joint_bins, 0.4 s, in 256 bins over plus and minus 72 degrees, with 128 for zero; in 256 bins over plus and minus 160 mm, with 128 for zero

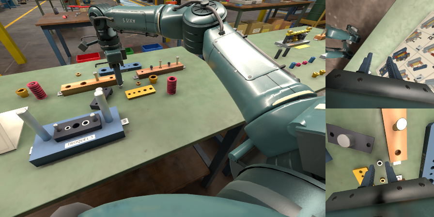R joints 106 16 -109 53 -69 89 -49, 602 -152 43, -1 -1 -100, 99 -13 -1, 29. L joints 136 66 -106 99 113 -113 -34, 389 360 189, 0 0 -100, 94 34 0, 40. Torso joints 249. Base. Head -32 43. Camera 100 -44 332, 62 -39 -68, -53 -85 0

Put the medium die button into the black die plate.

128 128 128 128 128 128 128 67 128 128 128 128 128 128 128 92 128 128 128 128 128 128
